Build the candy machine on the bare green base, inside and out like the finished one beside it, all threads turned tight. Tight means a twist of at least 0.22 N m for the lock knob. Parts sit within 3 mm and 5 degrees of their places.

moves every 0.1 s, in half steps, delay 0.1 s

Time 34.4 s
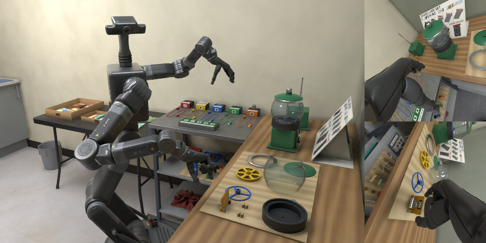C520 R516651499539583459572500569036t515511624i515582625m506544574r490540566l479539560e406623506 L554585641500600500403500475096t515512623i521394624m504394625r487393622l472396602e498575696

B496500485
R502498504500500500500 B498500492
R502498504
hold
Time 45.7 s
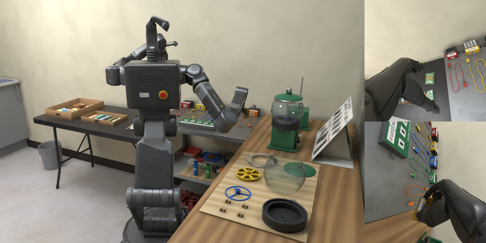C520 R595648700552581527454500589022t517521624i517572626m506546563r490543556l478541551e552625599 L468585779500600500495500400096t515512623i521394624m504394625r487393622l472396602e399575741

B510502533
B508501526
B505500518
B503500511
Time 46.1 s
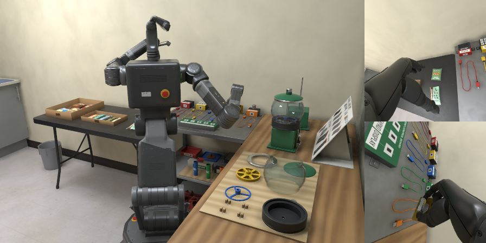C520 R589648717549581532445501584022t517521624i517572626m506546563r490543556l478541551e557625613 L455585783500600500505500400096t515512623i521394624m504394625r487393622l472396602e390575739

hold
hold
hold
hold
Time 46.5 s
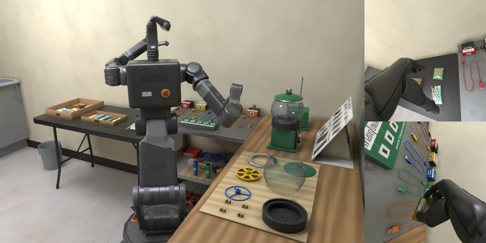C520 R588648721549581533444500583022t517521624i517572626m506546563r490543556l478541551e558625615 L453585784500600500507500400096t515512623i521394624m504394625r487393622l472396602e388575738

hold
R510494503500504500500
R526492504500510500500
R547486504500516498500
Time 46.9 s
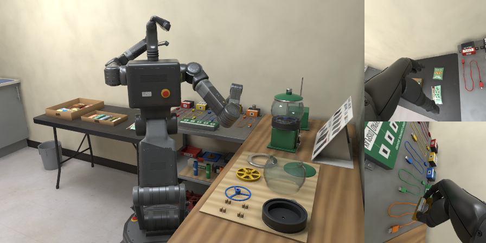C520 R588648720549581532444500583022t517521624i517572626m506546563r490543556l478541551e558625615 L452585783500600500507500400096t515512623i521394624m504394625r487393622l472396602e388575738

R565482506500524498500
R587478508502532498500
R603474511502536498500
R613472510502540496500
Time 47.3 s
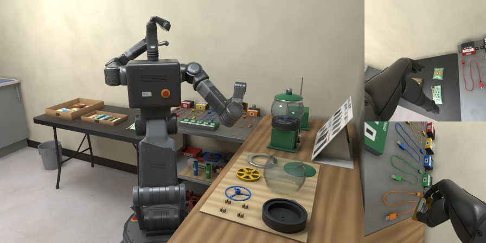C520 R601645721554581525458500591022t517521624i517572626m506546563r490543556l478541551e562626619 L453585783500600500507500400096t515512623i521394624m504394625r487393622l472396602e388575738

R616470511500540496500
R616472511500540496500
R614472512500540496500
R614472512502540496500
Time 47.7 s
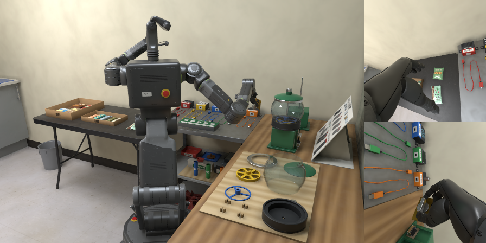C520 R624641722559580510483501599022t517521624i517572626m506546563r490543556l478541551e570625629 L453585783500600500507500400096t515512623i521394624m504394625r487393622l472396602e388575738

R616470511500542496500
R614472512500540496500
R616474511499540494500
R616482511499540494500
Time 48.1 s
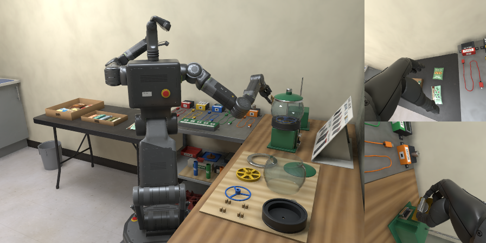C520 R648636724561579493511501599022t517521624i517572626m506546563r490543556l478541551e579621641 L453585784500600500507500400096t515512623i521394624m504394625r487393622l472396602e388575738

R614490512500540496500
R593504509500532496500
R567518506500524496500
R534526501
